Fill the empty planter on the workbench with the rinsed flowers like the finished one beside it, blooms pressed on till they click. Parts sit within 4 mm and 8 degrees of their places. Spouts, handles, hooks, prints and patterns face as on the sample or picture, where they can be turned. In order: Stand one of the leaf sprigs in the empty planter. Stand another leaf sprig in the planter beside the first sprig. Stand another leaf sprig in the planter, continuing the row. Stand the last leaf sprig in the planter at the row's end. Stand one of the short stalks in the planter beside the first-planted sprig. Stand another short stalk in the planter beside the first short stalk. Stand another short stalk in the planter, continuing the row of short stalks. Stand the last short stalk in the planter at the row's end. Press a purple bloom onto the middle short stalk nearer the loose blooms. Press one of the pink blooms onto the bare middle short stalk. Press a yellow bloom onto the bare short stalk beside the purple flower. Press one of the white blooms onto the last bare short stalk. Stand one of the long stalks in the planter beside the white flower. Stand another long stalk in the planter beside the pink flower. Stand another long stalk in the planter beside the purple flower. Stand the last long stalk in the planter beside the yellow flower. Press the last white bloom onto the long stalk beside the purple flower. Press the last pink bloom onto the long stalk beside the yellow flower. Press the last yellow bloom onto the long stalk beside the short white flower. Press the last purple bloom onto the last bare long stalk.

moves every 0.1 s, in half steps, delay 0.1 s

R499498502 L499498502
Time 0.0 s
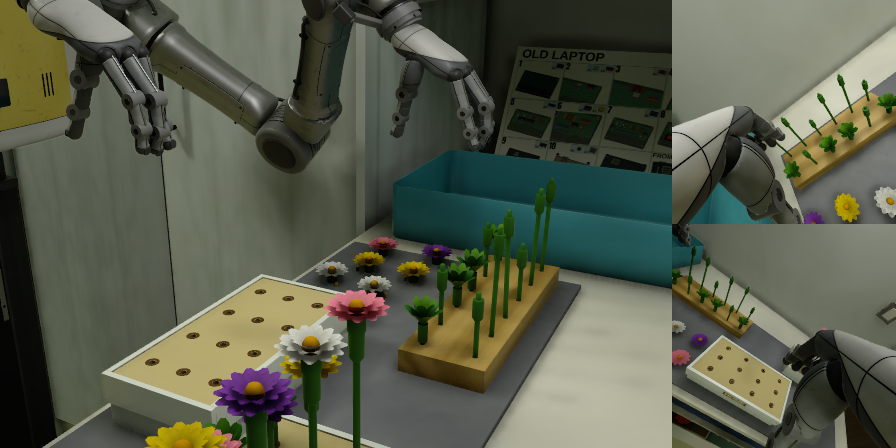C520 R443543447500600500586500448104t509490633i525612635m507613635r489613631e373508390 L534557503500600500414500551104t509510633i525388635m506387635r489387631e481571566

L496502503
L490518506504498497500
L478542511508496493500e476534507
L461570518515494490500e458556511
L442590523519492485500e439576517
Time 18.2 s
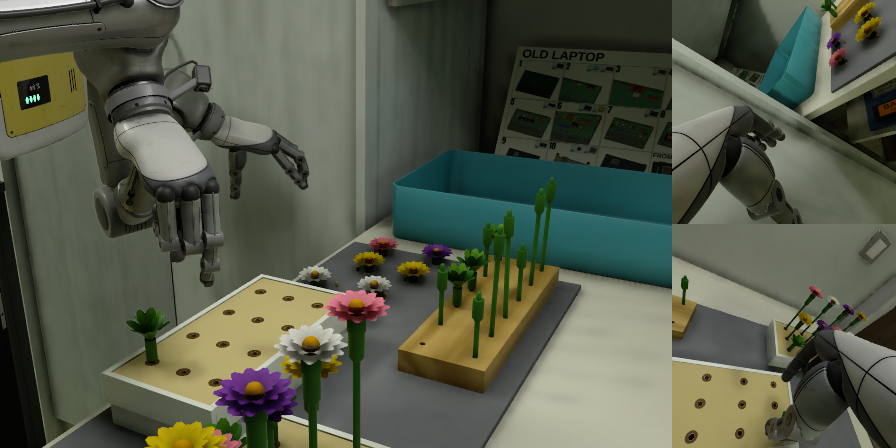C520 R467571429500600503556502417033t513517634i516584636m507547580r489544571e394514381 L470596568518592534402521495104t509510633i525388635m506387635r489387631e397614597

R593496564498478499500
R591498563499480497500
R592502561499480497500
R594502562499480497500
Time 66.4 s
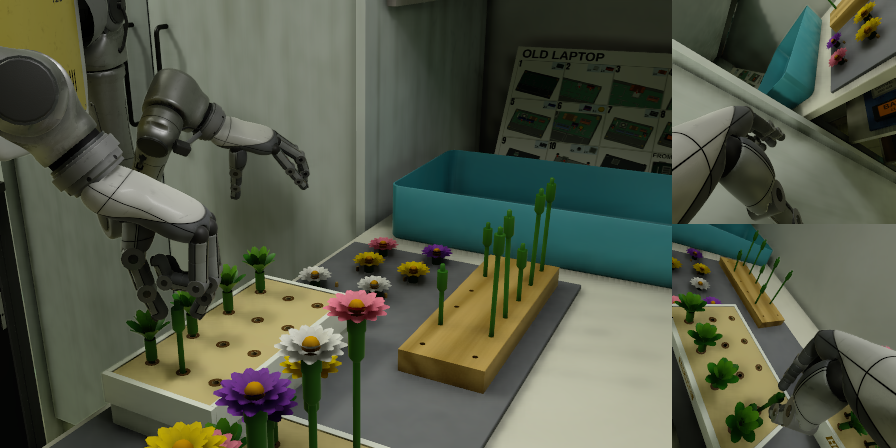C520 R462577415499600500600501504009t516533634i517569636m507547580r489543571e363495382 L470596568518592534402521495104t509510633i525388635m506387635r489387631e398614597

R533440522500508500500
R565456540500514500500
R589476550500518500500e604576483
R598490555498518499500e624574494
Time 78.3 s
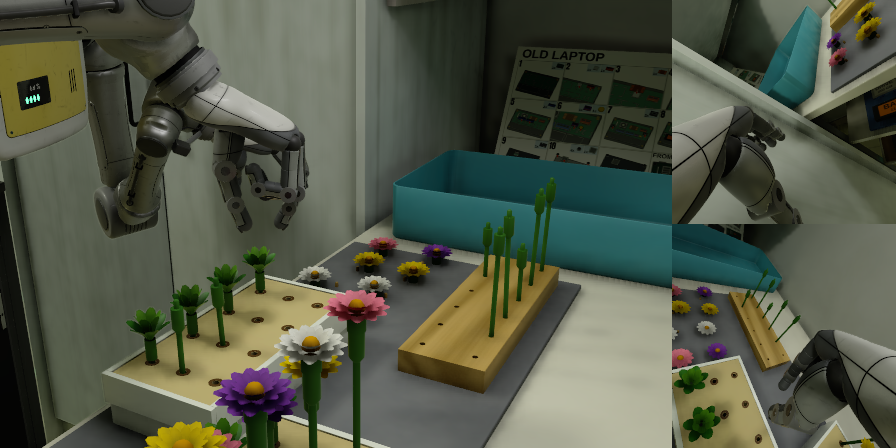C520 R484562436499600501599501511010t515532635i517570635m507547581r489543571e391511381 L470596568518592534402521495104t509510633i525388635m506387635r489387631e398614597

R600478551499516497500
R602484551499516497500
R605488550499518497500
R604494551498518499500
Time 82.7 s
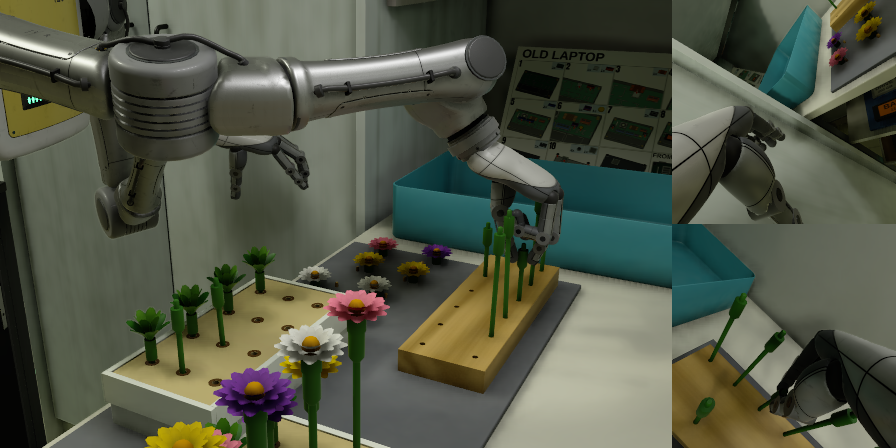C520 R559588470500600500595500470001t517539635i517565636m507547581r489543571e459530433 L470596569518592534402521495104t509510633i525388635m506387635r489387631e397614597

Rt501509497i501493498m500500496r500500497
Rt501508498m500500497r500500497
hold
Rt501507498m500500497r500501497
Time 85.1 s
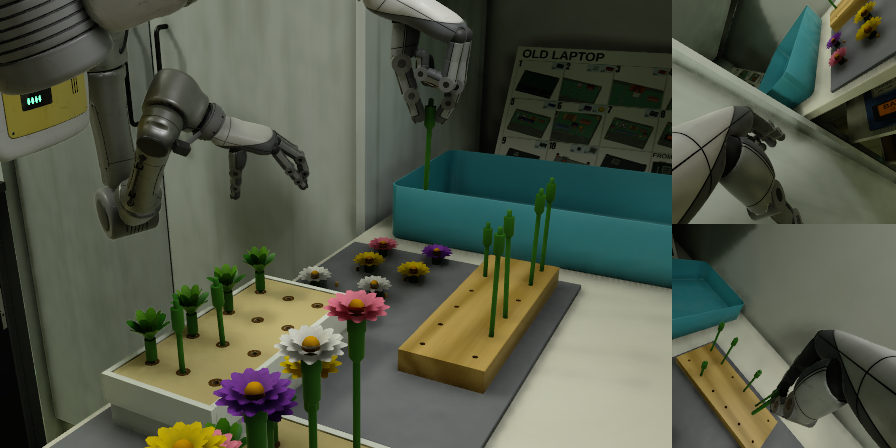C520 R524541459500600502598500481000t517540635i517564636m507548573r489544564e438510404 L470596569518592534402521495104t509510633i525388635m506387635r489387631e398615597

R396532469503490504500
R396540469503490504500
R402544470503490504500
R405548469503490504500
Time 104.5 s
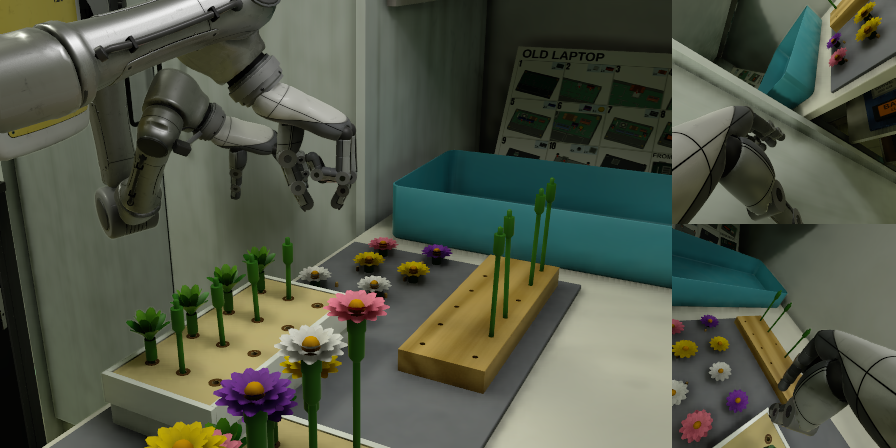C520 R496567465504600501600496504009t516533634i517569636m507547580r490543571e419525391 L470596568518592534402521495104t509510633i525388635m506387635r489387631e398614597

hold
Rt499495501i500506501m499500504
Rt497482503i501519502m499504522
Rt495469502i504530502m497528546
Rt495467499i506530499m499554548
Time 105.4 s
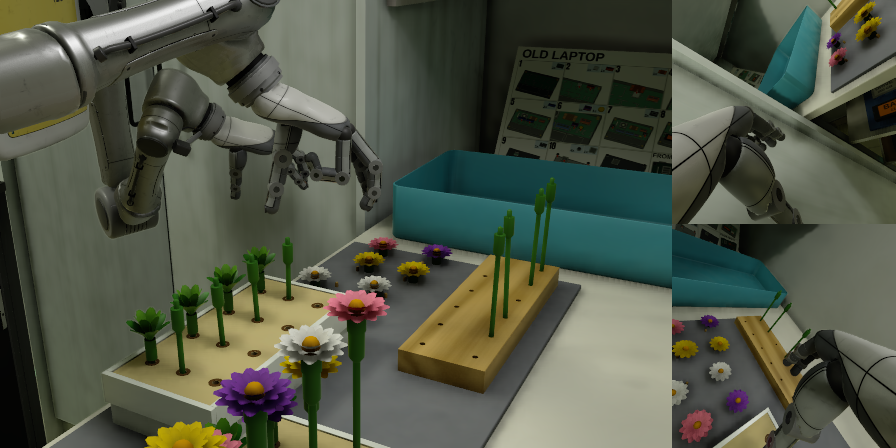C520 R496567465504600501600496504103t509491633i524612635m506607636r490543571e419525391 L470596568518592534402521495104t509510633i525388635m506387635r489387631e398614597

R498500504t500502501i501496501m500498500
R503510506500506500500t501506501i501493501m500492500
R510526510500514500500t501509501i500490500m500489500
R517542516499520502500t502510501i500490500m500489500
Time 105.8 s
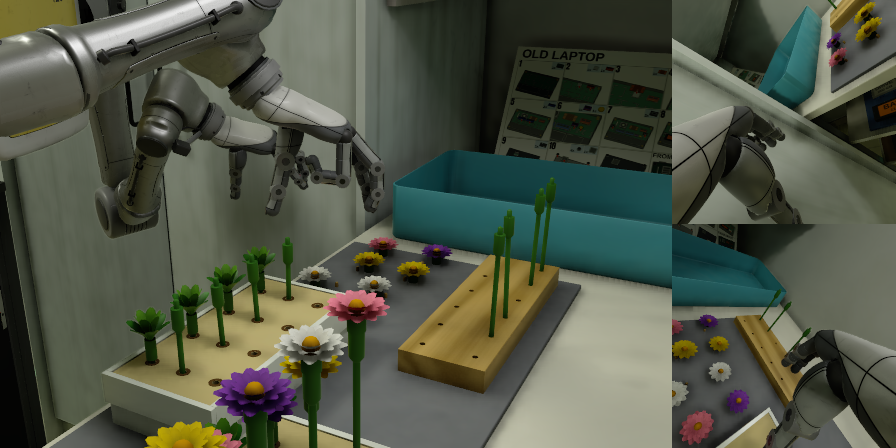C520 R497569465504600502600496501097t509493634i526606636m507606635r490543571e420526392 L470595568518592534402521495104t509510633i525388635m506387635r489387631e398614597

R520556518498524504500t501507500i500490500m500489500
R523566521498530504500i500490500m500489500e544552540
R524572522499532502500t500502498i500490500m500489500
R523568521499530502500t501505500i500491500m500495500
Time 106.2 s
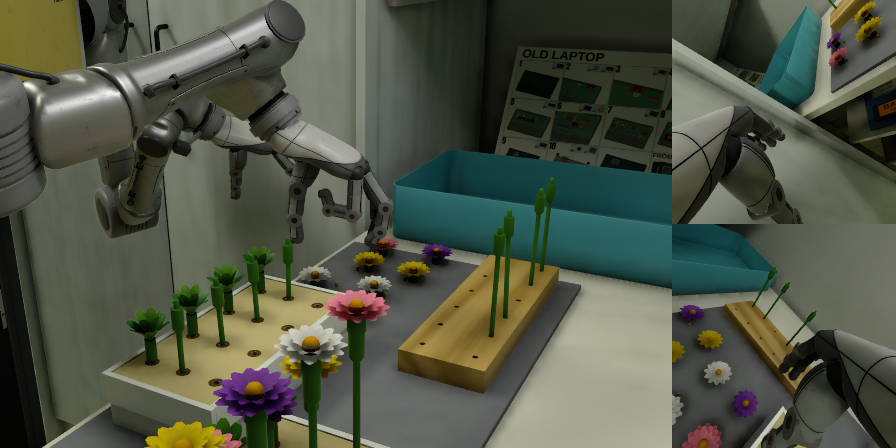C520 R501581469502600501598498482074t511502634i525593636m507592635r490543571e427533398 L470596568518592534402521495104t509510633i525388635m506387635r489387631e398614597

R520560518499526502500t501508500i500496500m500496500
R515546515499520502500t502510500i500497500
R509534512497514501500t500501500
R505520507498508499500t500503500i500496500m500496500r500500498
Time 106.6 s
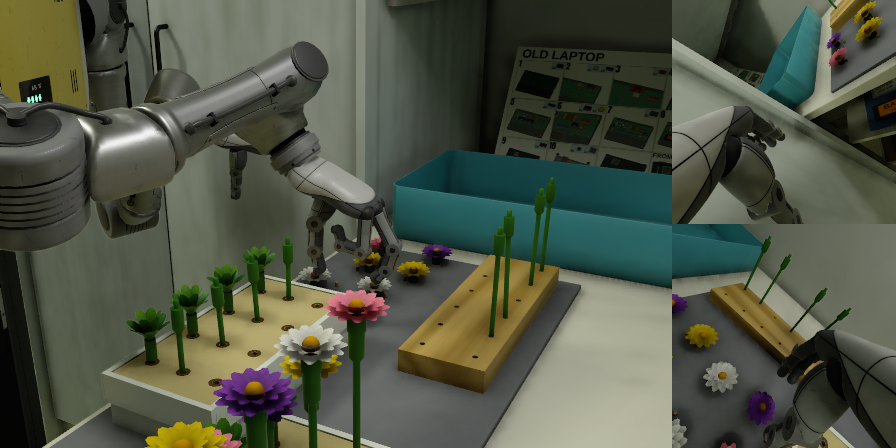C520 R505593472500600500594500466059t512511634i525587636m507587635r490543571e434542406 L470596569518592534402521495104t509510633i525388635m506387635r489387631e398614597

R501510503i500500499m500499500r499500500
Rt501504500i500501500
R497498501500500500500t500501500i500501500r500500501
R499498502t500505499i500497500m500498499r500500499
Rt500502500i500500499m500501500r501500500
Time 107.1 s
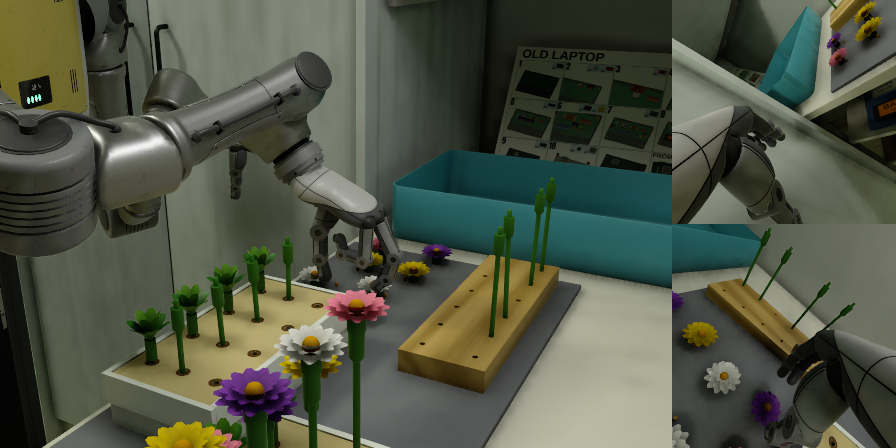C520 R506596472500600500593500464056t512513634i525586636m507585635r489543571e435544407 L470596569518592534402521495104t509510633i525388635m506387635r489387631e397614597

R499500502i500501500
R497508501r500500501
R495520502
R495530502
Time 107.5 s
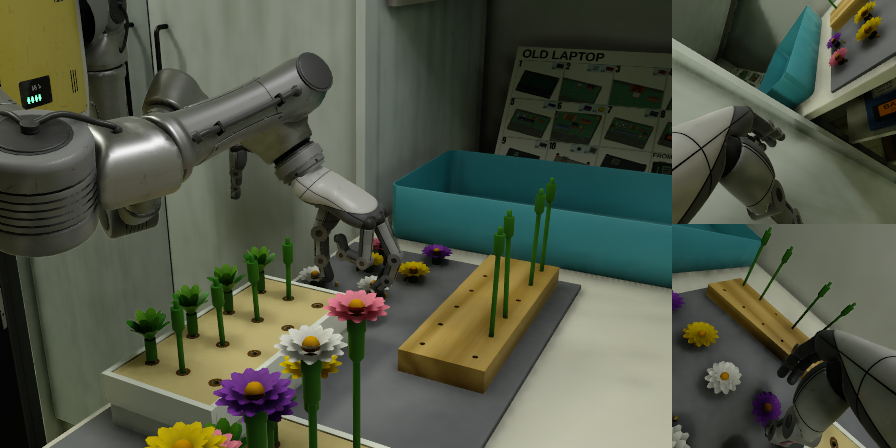C520 R506596472500600500593500464055t513515634i525586635m507586635r490543571e435544407 L470596569518592534402521495104t509510633i525388635m506387635r489387631e397614597

R497532501
R500526500
R499518502
hold
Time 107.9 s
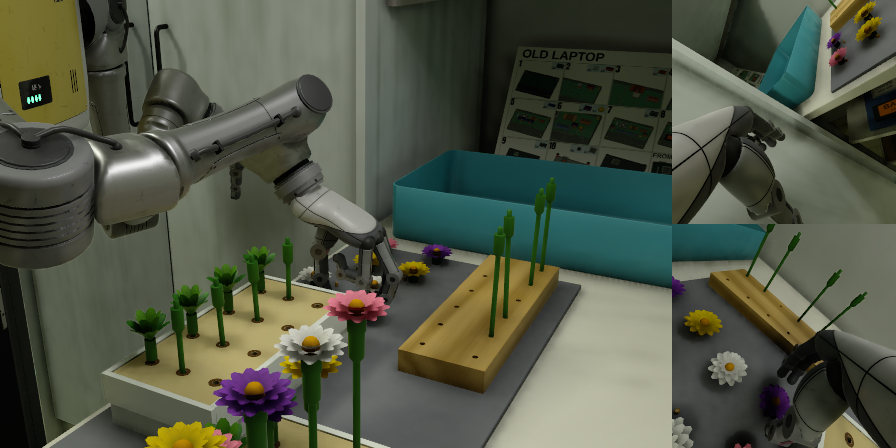C520 R506603472500600500593500464055t513515634i525586635m507586635r489543571e434547408 L470596569518592534402521495104t509510633i525388635m506387635r489387631e398614597

R497502501
hold
Rt501504500i500497500m500496500
Rt501505500i500495500m500495500
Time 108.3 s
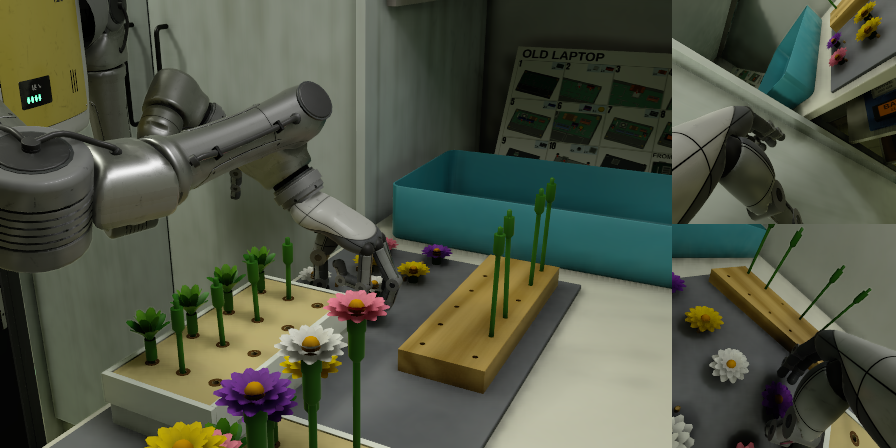C520 R506604472500600500593500464055t513515634i525586635m507586635r489543571e434548408 L470596569518592534402521495104t509510633i525388635m506387635r489387631e398614597

Rt501505500i500495500m500495500
Rt501504500i500495500m500495500
Rt501504500i500495500m500495500
Rt501504500i500495500m500495500
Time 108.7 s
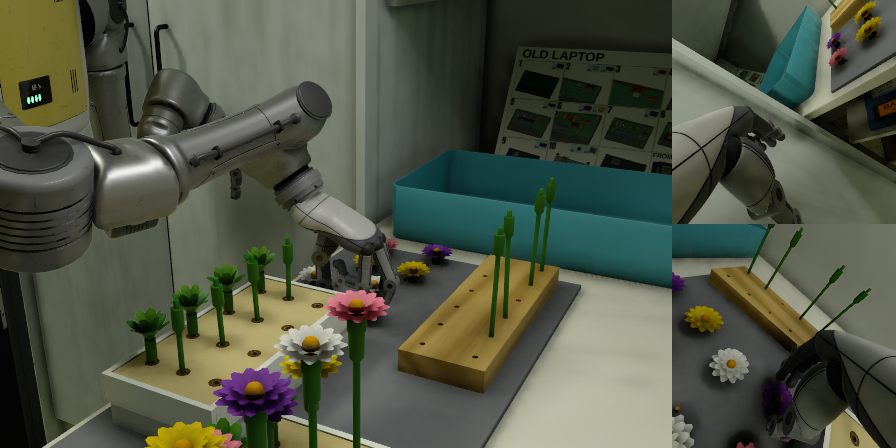C520 R506604472500600500593500464042t514521634i525580635m506579635r489543571e434548408 L470596569518592534402521495104t509510633i525388635m506387635r489387631e398614597

Rt501504500i500495500m500495500
Rt500499500i500495500m501500500
Rt500501500i500499500m500499500
Rt501507499i500499499m500497499r500500499
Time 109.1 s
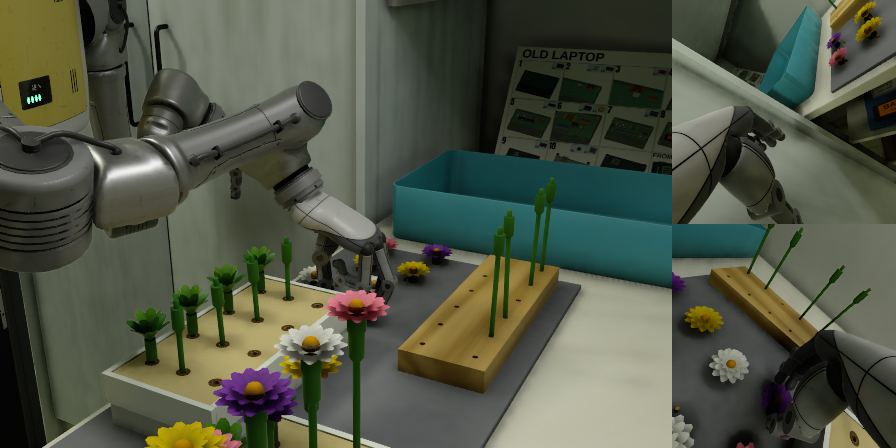C520 R506604472500600500593500464039t514521634i526575636m507577636r489543571e434548408 L470596569518592534402521495104t509510633i525388635m506387635r489387631e398614597

Rt501509498i500499499r500500497
Rt501506499
Rt500505499i499497500m500496499r500500497
Rr500500497
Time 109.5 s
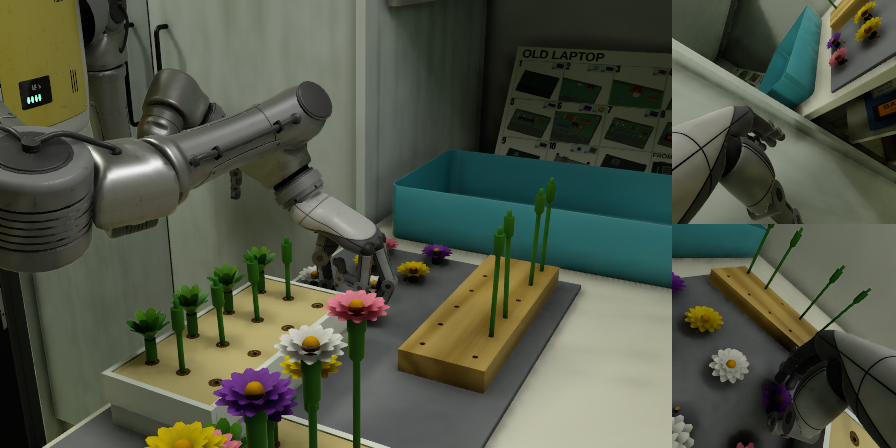C520 R506604472500600500593500464036t514524634i526576635m507576636r489543569e434548408 L470596569518592534402521495104t509510633i525388635m506387635r489387631e398614597

Rr500500497
Rt500506500r500501497
Rt500506499i500497499
R499490502t500506499m500496499e501504503
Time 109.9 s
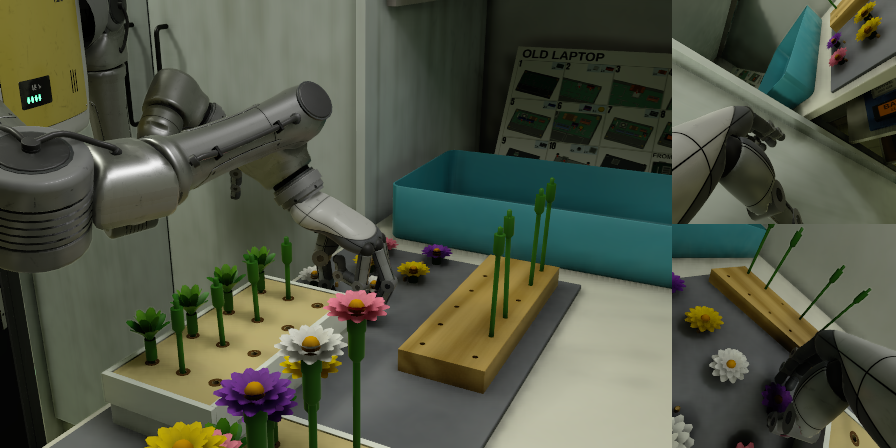C520 R506604472500600500593500464035t514524634i525575636m507575636r489544565e434548408 L470596569518592534402521495104t509510633i525388635m506387635r489387631e398614597

R499476502t500507499i500496499r500501499
R497460501t500507499
R497444501t500507499r500501499
R494432499t500507499m500496499
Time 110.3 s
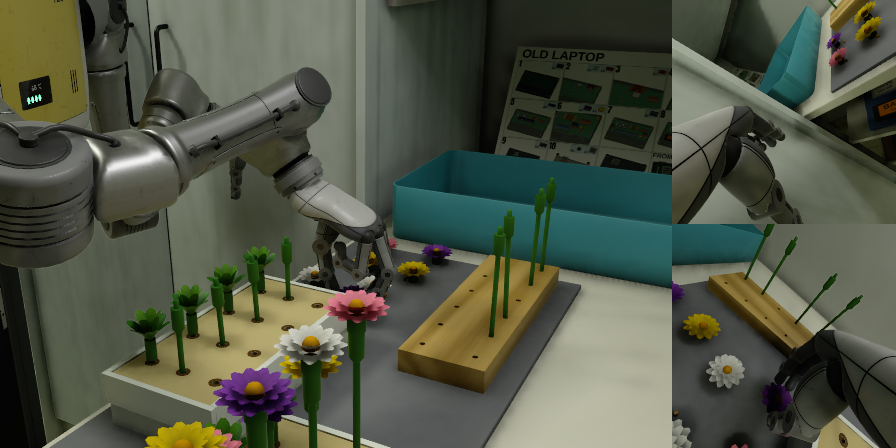C520 R506599472500600500593500463034t514525634i525574635m507575635r489545564e434547408 L470596569518592534402521495104t509510633i525388635m506387635r489387631e398614597

R489422492500502500500t500507499r500500499
R481412485500504500500t500507499
R472408476499504502500t500507499r500500499e493454480
R463410467499504502500t500507499
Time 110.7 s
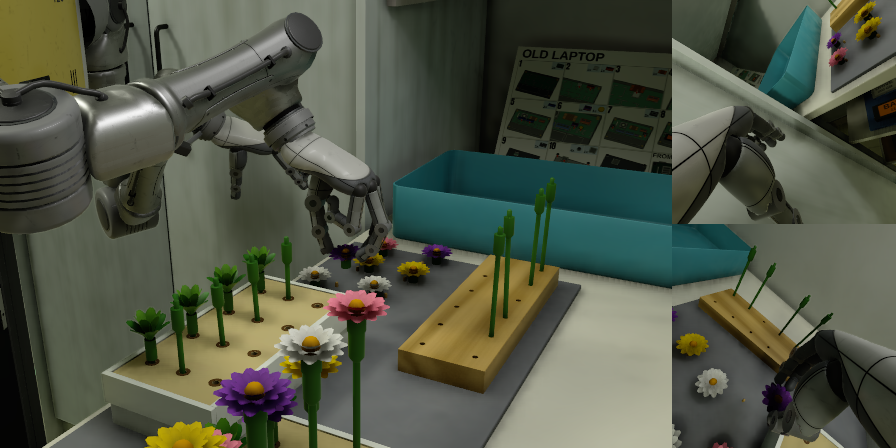C520 R503582470501600500592499462033t514525634i525573635m507574635r489545563e434538405 L470596569518592534402521495104t509510633i525388635m506387635r489387631e398614597

R453416457499506502500t500506499
R446426448500508500500t499506499
R439438444500508500500t499506499
R436452441499510502500t499507499i500496500m500496499
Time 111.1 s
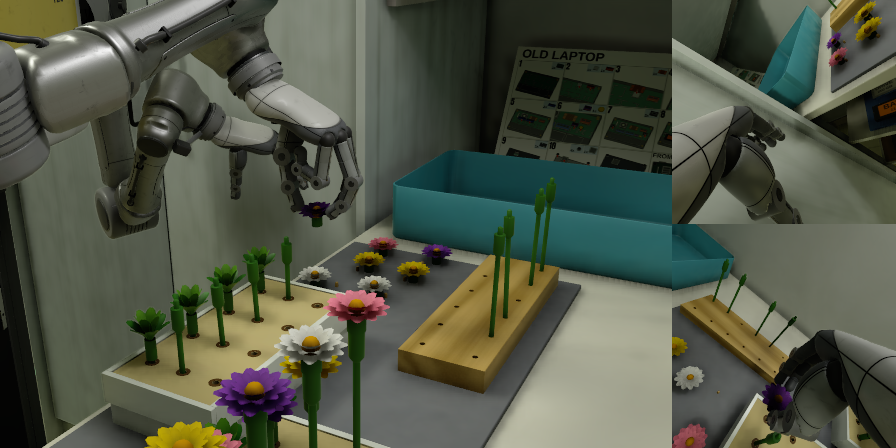C520 R492565459501600500590499457032t514526634i525573635m507574635r489546562e425525395 L470596569518592534402521495104t509510633i525388635m506387635r489387631e398614597

R436464441499510502500t499507499
R443478449499508502500t499507499
R452490458499506502500t499507498
R464498469501504503500t499507498
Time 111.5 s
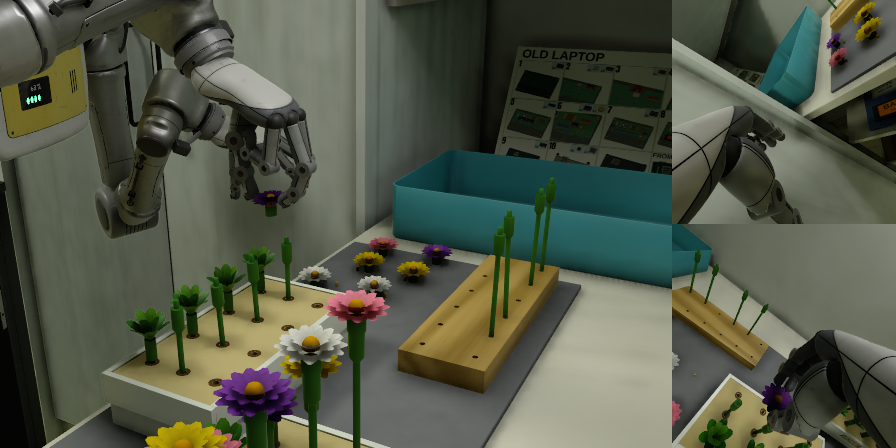C520 R481560449501600500588499453031t514526634i526572636m507573635r489546562e414520388 L470595568518592534402521495104t509510633i525388635m506387635r489387631e398614597

R477504479499504502500t499507498m499496499
R487508491t499507499e487506495
Rt499507499e494510499
R497502501t499507499
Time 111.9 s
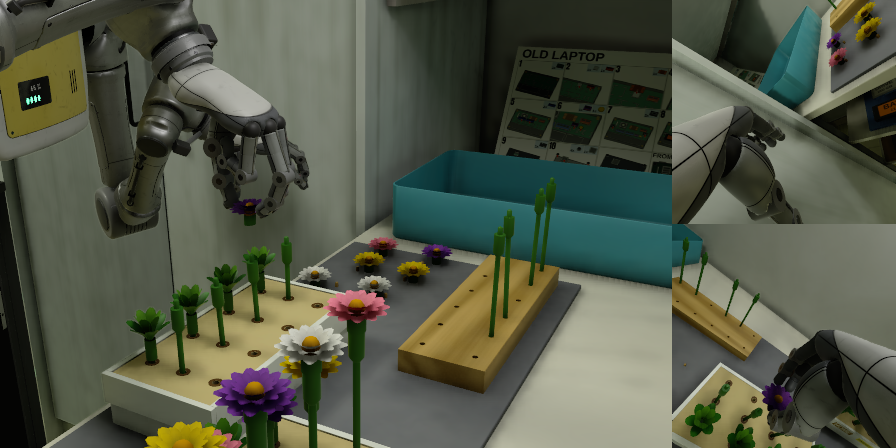C520 R477561444500600500587500451031t515526634i526572636m507573635r489546562e407518385 L470596568518592534402521495104t509510633i525388635m506387635r489387631e398614597

R499500502500500500500t499507499
Rt499507499
Rt499507499
Rt499507499
R498508504t498507498
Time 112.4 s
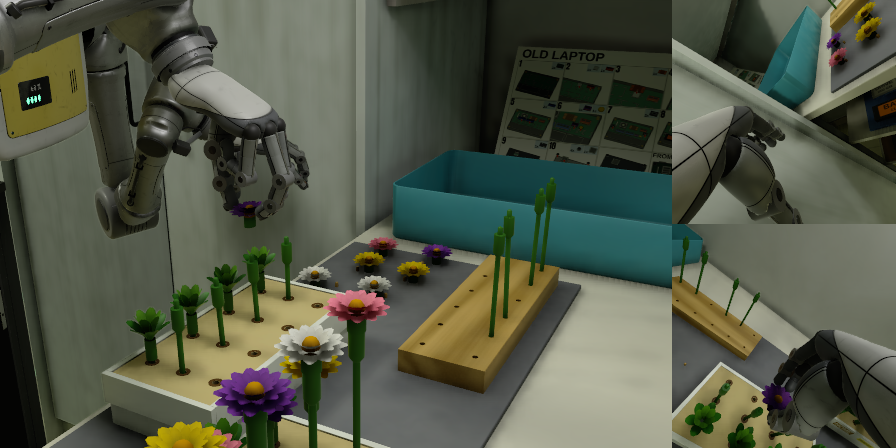C520 R477561444500600500587500451030t515526634i526572636m507573635r489546562e407519385 L470596568518592534402521495104t509510633i525388635m506387635r489387631e398614597

R496524503t498507498
R497534501t498506498
R497530501t498506499
R497520501t498507499m500497499
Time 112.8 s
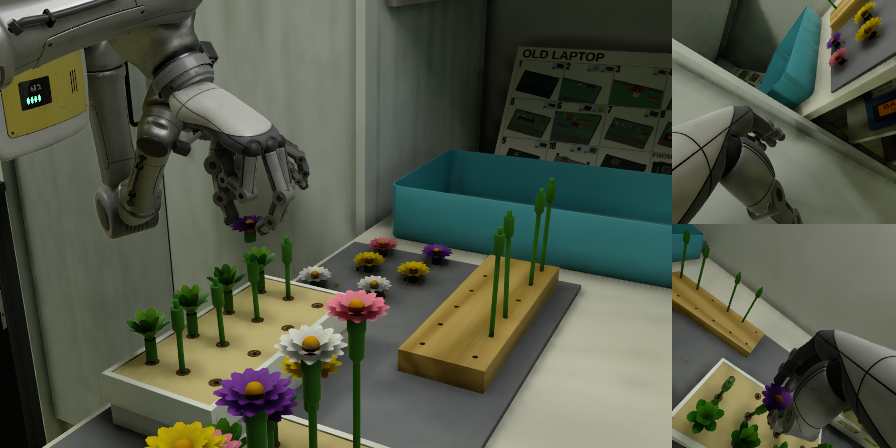C520 R477566444500600500587500451031t515526634i526572636m507573635r489546562e406521385 L470596568518592534402521495104t509510633i525388635m506387635r489387631e398614597

R498510504t498507499
Rt498508498
R498502504t498508498
R499504502t498508498
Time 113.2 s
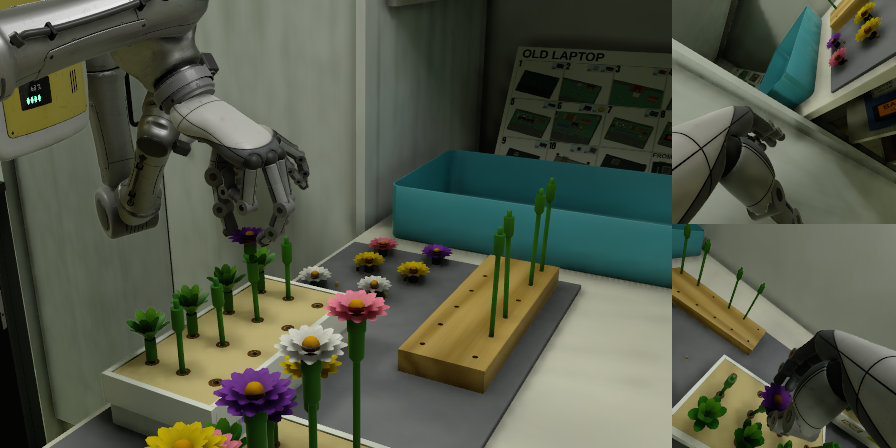C520 R477569444500600500587500451033t514524634i526573636m507574636r489546562e406523385 L470596568518592534402521495104t509510633i525388635m506387635r489387631e398614597

R499506502t498509499
R497506501t498509499
Rt499510498
Rt499511498i499497499
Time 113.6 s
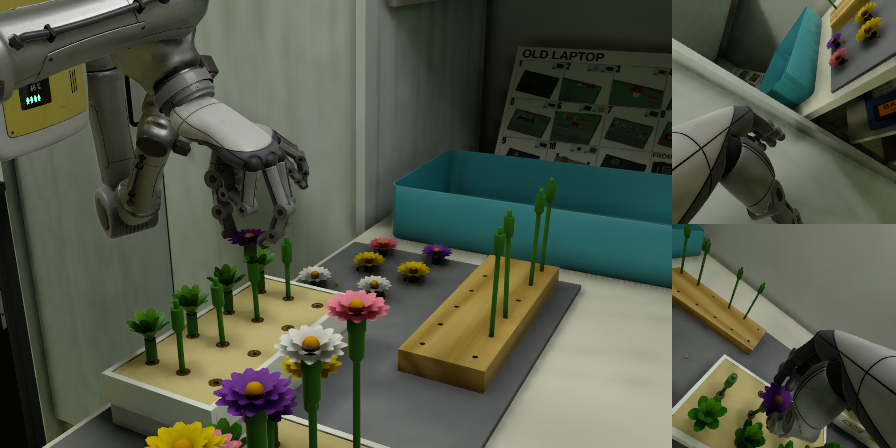C520 R477569444500600500587500451035t514522635i526573636m507574635r489546562e406523385 L470595569518592534402521495104t509510633i525388635m506387635r489387631e398614597

R499506502t499511498m500496499
Rt499511498
R499498502t499511498
R497486501t499511498
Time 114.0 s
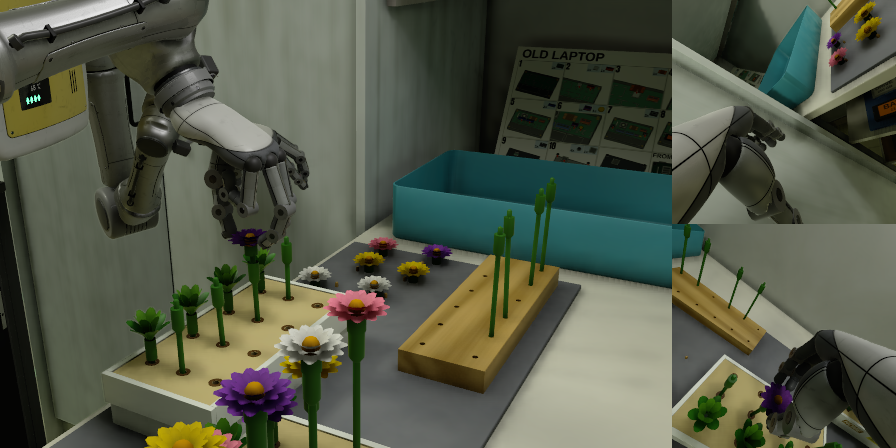C520 R477569444500600500587500451036t514522634i526574636m506575635r489546562e406523385 L470596569518592534402521495104t509510633i525388635m506387635r489387631e398614597

R497470501t499511498
R498454504t499510498
R497456505t499510498i499495499
R498472504t499510498
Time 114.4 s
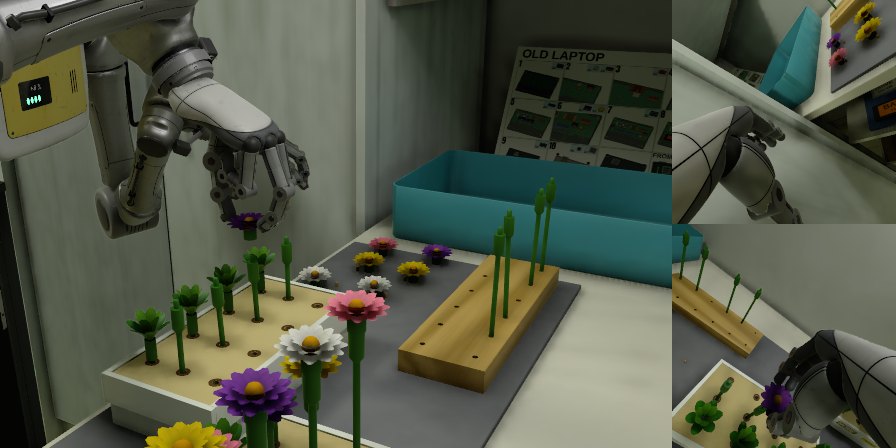C520 R477563444500600500587500451036t514523634i526574636m506575636r489546562e406520385 L470595568518592534402521495104t509510633i525388635m506387635r489387631e398614597

R499486502t499510499
Rt499510499
Rt499510498
Rt499511498
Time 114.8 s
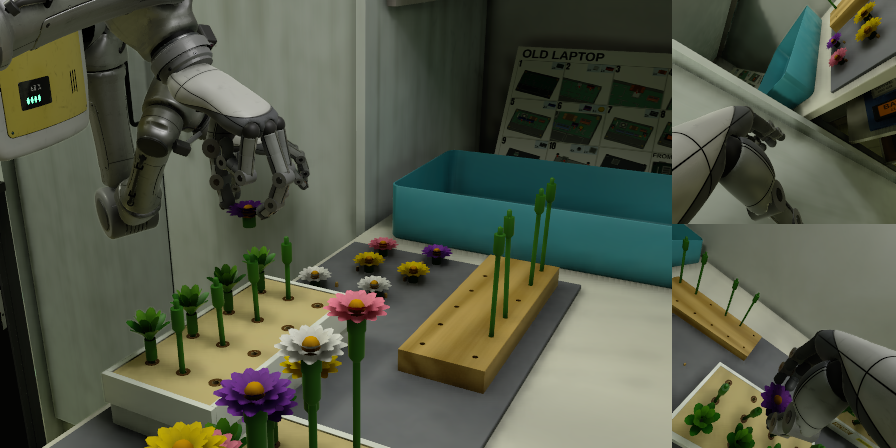C520 R477561444500600500587500451036t514522634i526574636m506575636r489546562e406518385 L470596568518592534402521495104t509510633i525388635m506387635r489387631e398614597

Rt499511498
R498510504t499510498
R499528502t499510498
R499536502t499510498
R499530502t499510498
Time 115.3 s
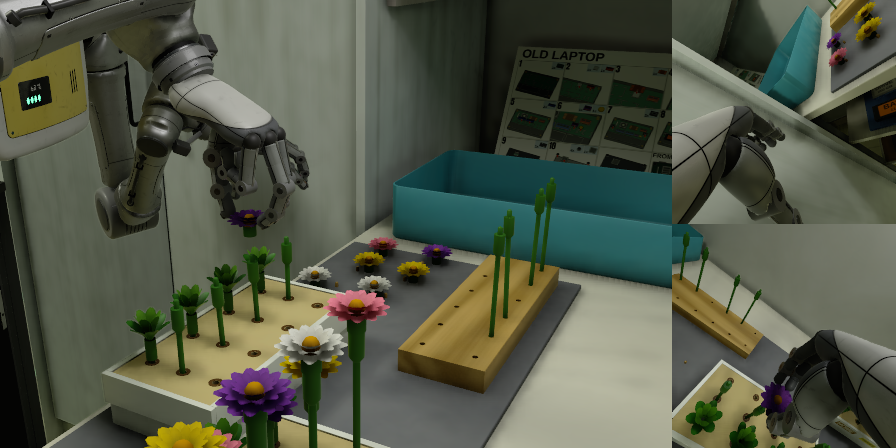C520 R477565444500600500587500451036t514522634i526574636m506575636r489546562e406520385 L470596569518592534402521495104t509510633i525388635m506387635r489387631e398614597

R499520502t499510498
R498510504t499510498
R498504504t499510498
R499502502t499510498
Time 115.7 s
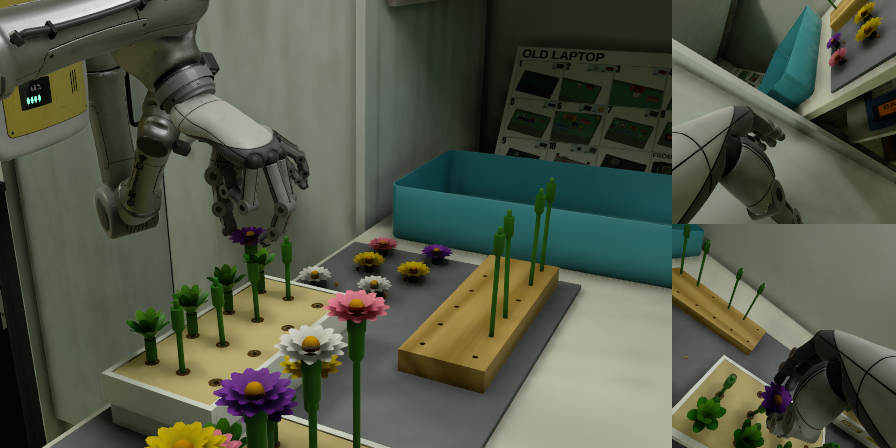C520 R477569444500600500587500451036t514522634i526574636m506575636r489546562e406522385 L470596568518592534402521495104t509510633i525388635m506387635r489387631e398614597

R499504502t499510499
R499506502t499510499
R498506504t499510498
Rt499511498
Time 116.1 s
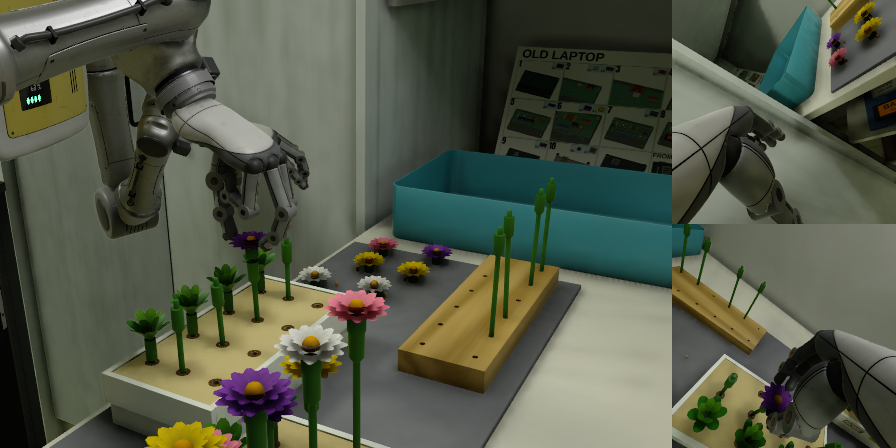C520 R478570444500600500587500451036t514522635i526574636m506575636r489546562e406523385 L470596568518592534402521495104t509510633i525388635m506387635r489387631e398614597

Rt499511498
Rt499510498
Rt499510498
R500498500t499515497i499493498m501493498
R504500497t499518496i499492498m500492497r500501499
R504502497t499518496
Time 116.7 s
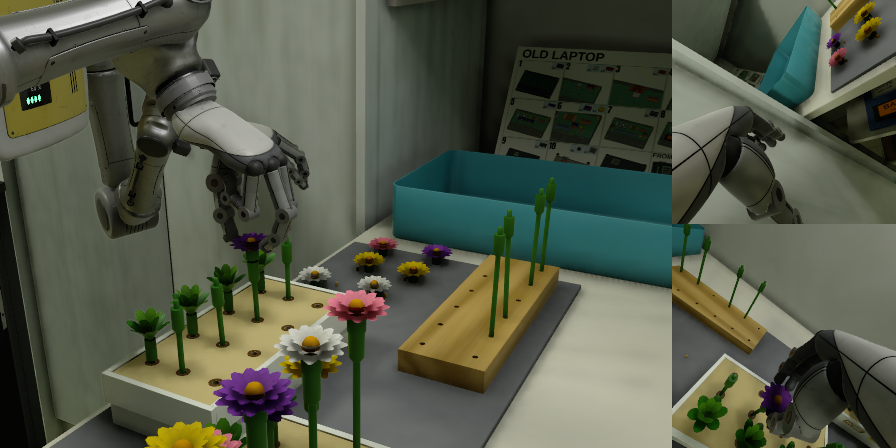C520 R478571444500600500587500451036t514523634i526574635m507575636r489546562e406523385 L470596568518592534402521495104t509510633i525388635m506387635r489387631e398614597

R502506501t499518496i498492498r500501498
R499508502t499518496
R499512502t499518496
R497516501t499518496
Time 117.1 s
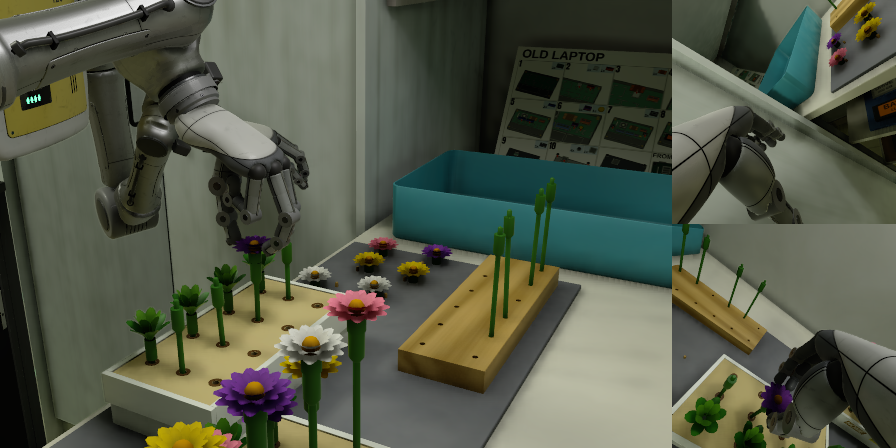C520 R478571444500600500587500451035t514523634i526574635m506575635r489547560e406524385 L470595569518592534402521495104t509510633i525388635m506387635r489387631e398614597

R497520501t499518496
R497524501t499518496
R499526502t502518496m500492498
R500500500500500500500t502518497
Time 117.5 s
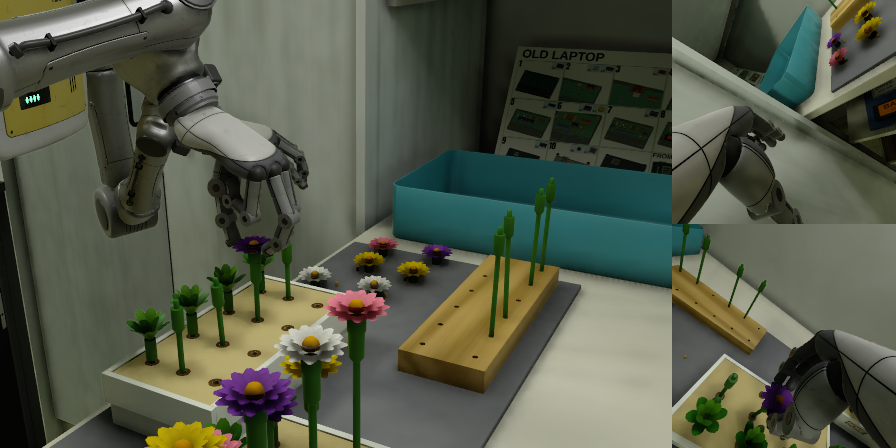C520 R478572444501600500587499451036t514522634i526573635m506574634r489547560e405524385 L470595569518592534402521495104t509510633i525388635m506387635r489387631e398614597

Rt502519497
Rt502518497
Rt502518497m500491498
Rt502518497
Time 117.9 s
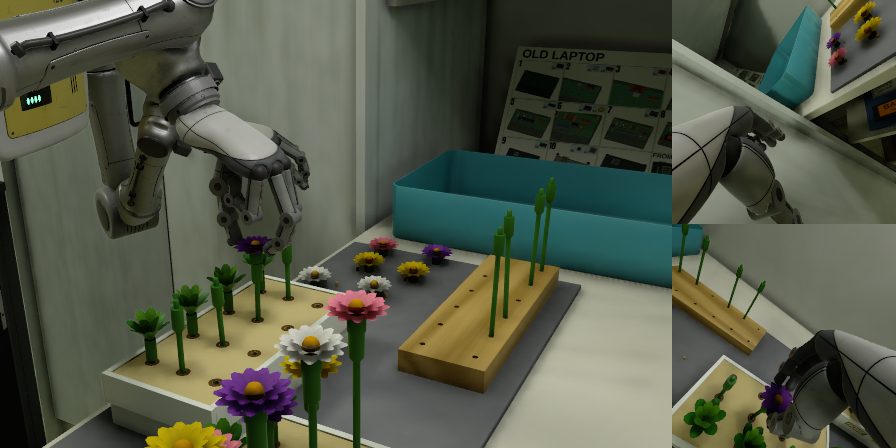C520 R479571444501600500587499451035t514523634i526574635m506575635r489547560e406524385 L470596568518592534402521495104t509510633i525388635m506387635r489387631e398614597

Rt502518497
Rt502521496i499490498m500490497
R497506501499500502500t502523494i499489497m500489496
R496510503t502523494m500488496
R498514504t502523494
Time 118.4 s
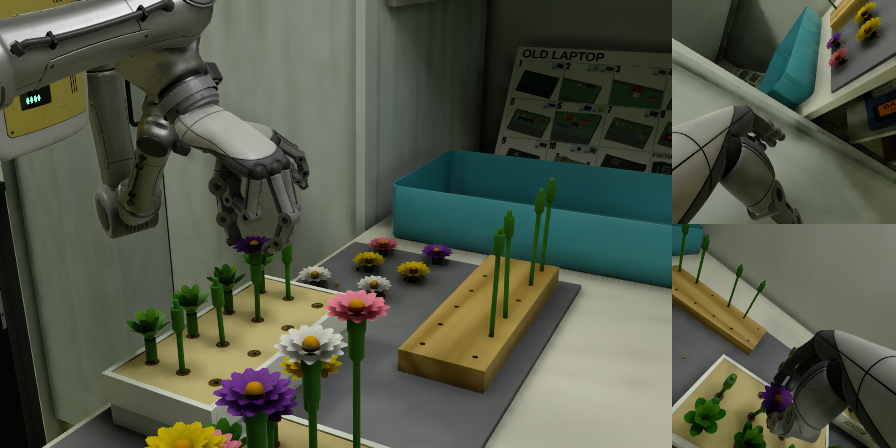C520 R478571444500600499587500451035t514523634i526573635m506574635r489547560e406524385 L470595569518592534402521495104t509510633i525388635m506387635r489387631e398614597

R499518502t502523495
R497522501t502524495i498490498
R497526501t502524495m500489497
R497530501t502524495
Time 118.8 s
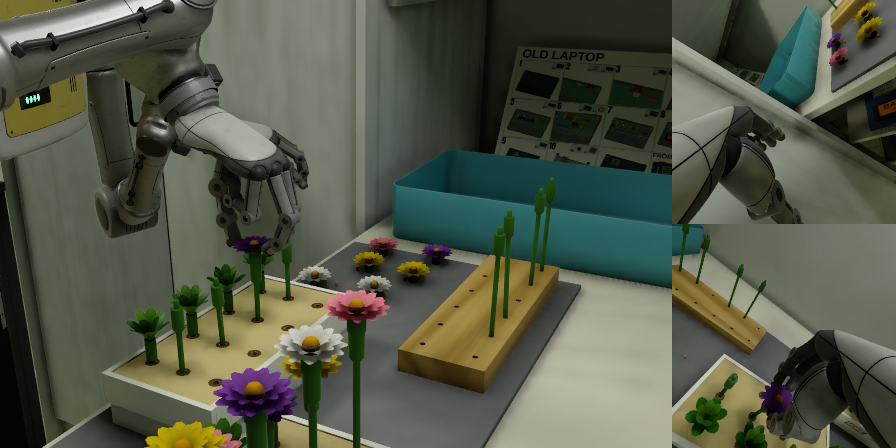C520 R478572444501600499587499451035t514522634i526573635m506574635r489547560e406524385 L470595569518592534402521495104t509510633i525388635m506387635r489387631e398614597

R498534499t502524494
Rt502524494
R496532498t502524495
Rt502524495
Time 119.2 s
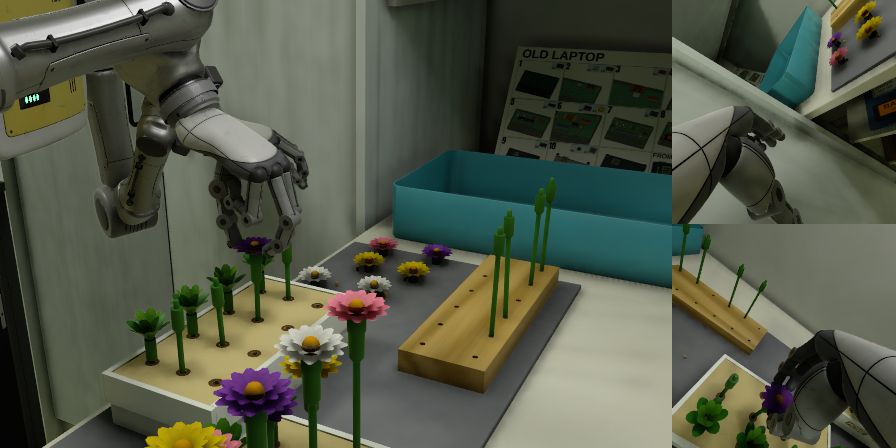C520 R479572444501600499587499451035t514522634i526573635m506574634r489547560e406524385 L470596569518592534402521495104t509510633i525388635m506387635r489387631e398614597

Rt502524495
Rt502524495
Rt502524495
Rt502524495
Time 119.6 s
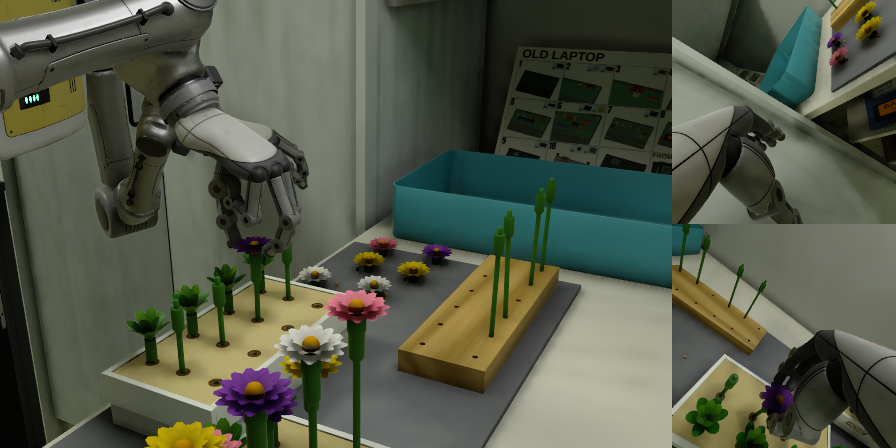C520 R479572444501600499587499451035t514522634i526573635m506574634r489547560e406524385 L470596569518592534402521495104t509510633i525388635m506387635r489387631e398614597

Rt502524495
Rt502524495
Rt502524495
Rt502524495
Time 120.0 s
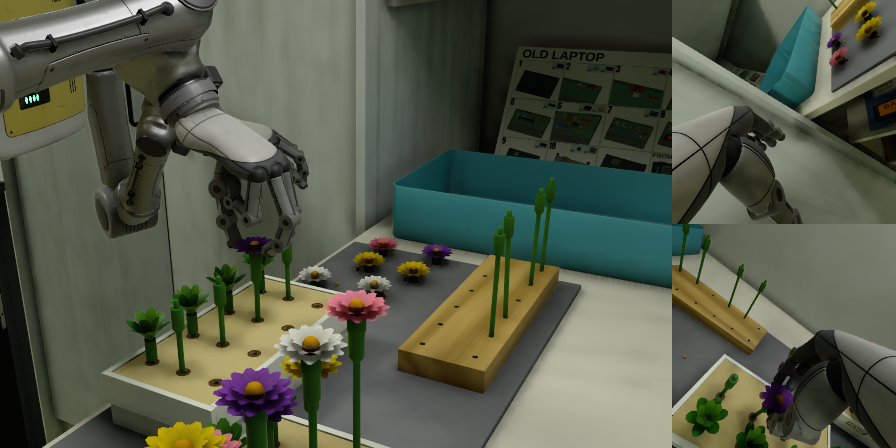C520 R479572444501600499587499451035t514522634i526573635m506574634r489547560e406524385 L470595569518592534402521495104t509510633i525388635m506387635r489387631e398614597

R495532497t502524495
R493530496t502520496i498492498m500492498
Rt501507499i499497499m500497499
Rt500499500i500501500m500500501
Rm500501501
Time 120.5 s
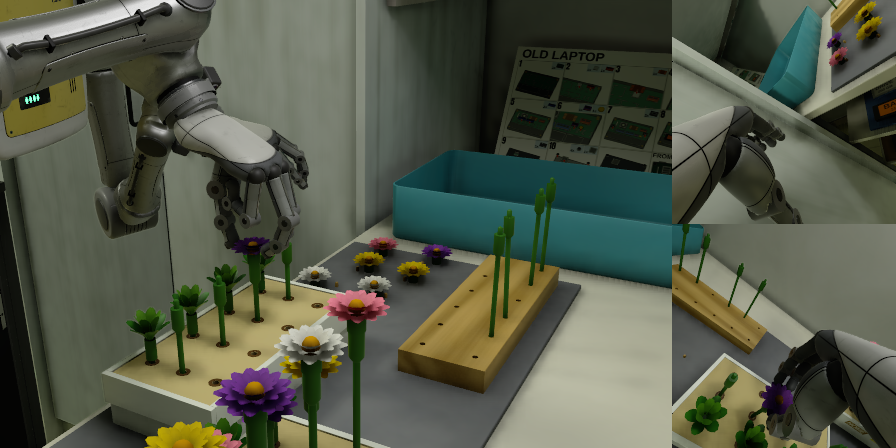C520 R478573444501600499587499451037t514520634i526572634m506573634r489547560e405524385 L470595569518592534402521495104t509510633i525388635m506387635r489387631e398614597

Ri500502501
Rt500501500i500503501m500502501
Rt500499500i500504501m500504501
Ri500505501m500504501
Rt500499501m501505503
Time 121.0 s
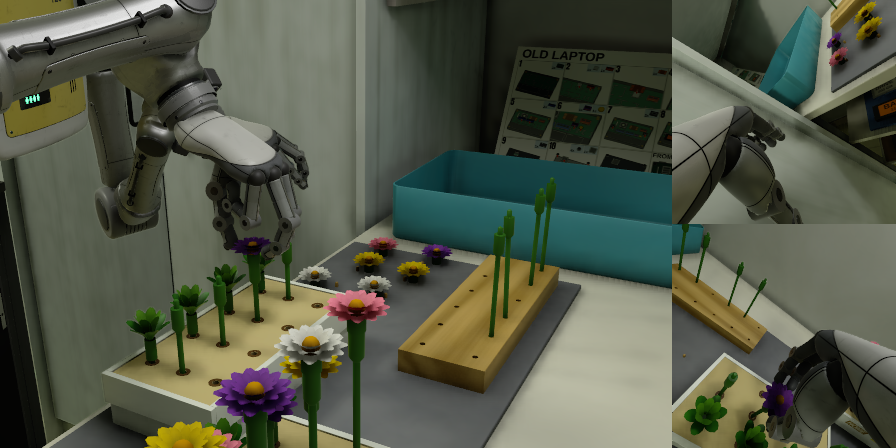C520 R478573443501600499587499451039t513519633i526575635m506574633r489547560e405525385 L470595569518592534402521495104t509510633i525388635m506387635r489387631e398614597

Rt500501501i500503500m501503501r500499503
Rt500502500i500503500r500499505
R494494506t500503500m500501500r500499506
R495496504i499501500r500499506
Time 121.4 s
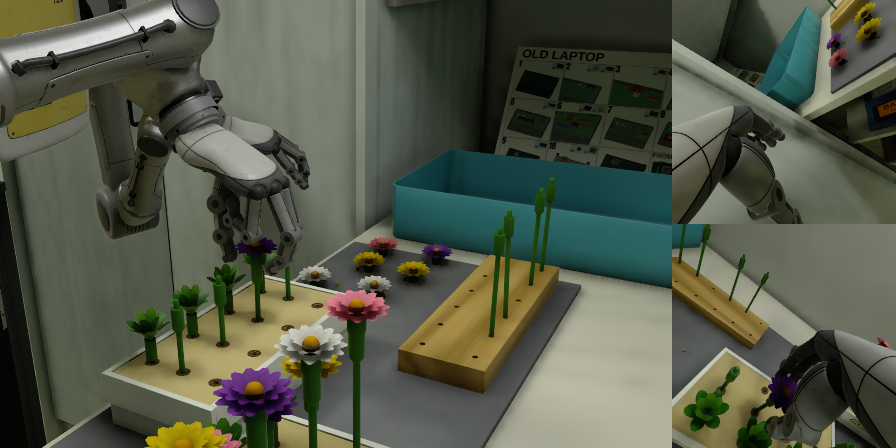C520 R478576443500600499587500451044t513519634i526579635m507580635r489546563e405526385 L470595568518592534402521495104t509510633i525388635m506387635r489387631e398614597

Rr500499505
Rr500498504
Rr500499503
hold
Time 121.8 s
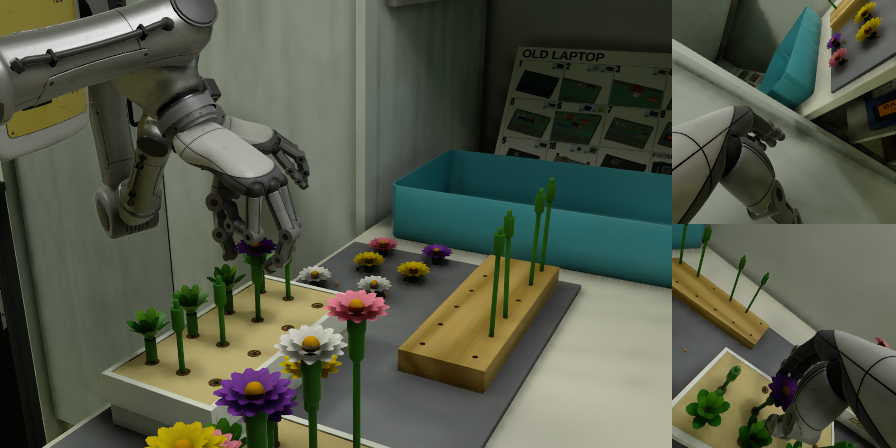C520 R478576443500600499587500451043t514521634i525580635m507580635r489544570e405526385 L470595568518592534402521495104t509510633i525388635m506387635r489387631e398614597

R499498502t499497500i500503500m500504500
R504496502t499495500i500505500m500506500
R504494500
R504494500
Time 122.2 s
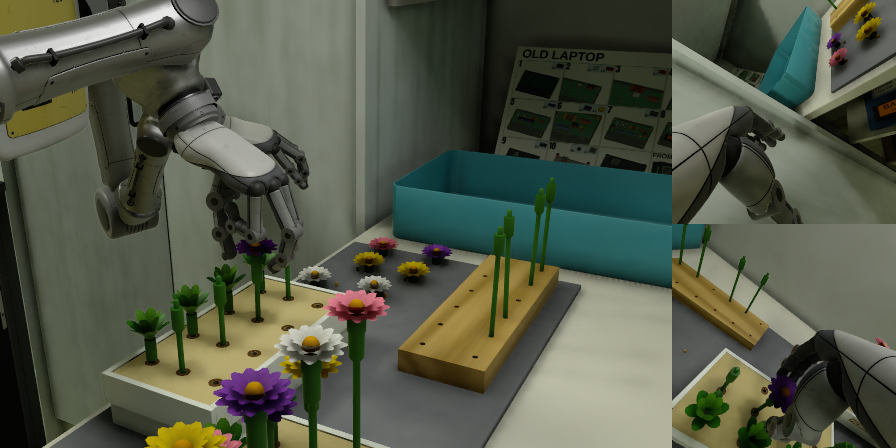C520 R478576443500600499587500451050t513518634i525584635m507584635r489544571e405526385 L470595568518592534402521495104t509510633i525388635m506387635r489387631e398614597

R502490501
R499486502
R498482504
R498482504
